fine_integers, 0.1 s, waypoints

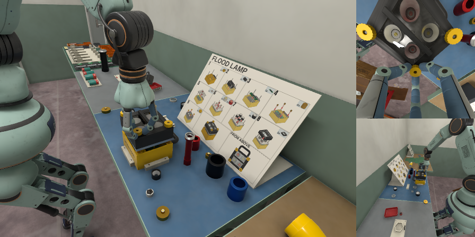R 269 -399 139, 1 1 -100, 22 -98 0, 19, tips 0 -18 146, 15 8 146, -15 9 146. Base. Camera 124 -820 459, 46 71 -53, 85 -52 5
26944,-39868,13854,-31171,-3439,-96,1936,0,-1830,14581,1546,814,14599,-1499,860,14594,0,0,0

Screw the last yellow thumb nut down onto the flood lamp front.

26969,-39858,13826,-31078,4062,-62,504,0,-992,14256,433,327,14071,-456,195,14059,3,7,1
